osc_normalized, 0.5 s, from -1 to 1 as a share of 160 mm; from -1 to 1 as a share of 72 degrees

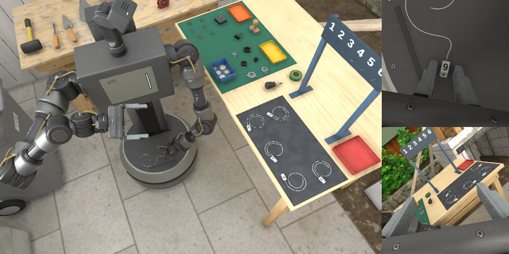R 376 27 1109, 20 97 -11, 90 -23 -36, 95. L 140 34 287, -22 -39 -89, -87 50 0, 26. Camera 907 96 1916, -49 8 -87, 29 96 -7

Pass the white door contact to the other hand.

[0.086, -0.098, -0.548, -0.074, 0.000, -0.007, 0.54, 0.424, -0.041, 0.067, 0.000, -0.046, 0.045, 0.52]
